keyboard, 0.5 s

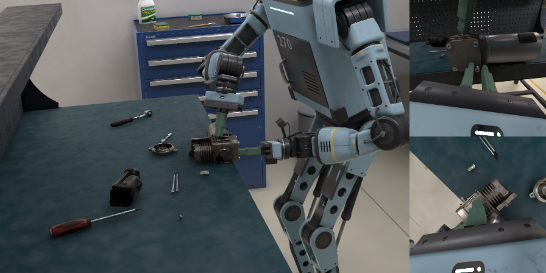R 12 607 1688, -21 90 -39, -90 -2 43, 0. L 75 686 1721, -100 0 -8, -8 29 95, 18. Base. Camera 697, -2 34 94, 100 5 0

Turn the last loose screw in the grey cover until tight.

L> a1 i58 j5
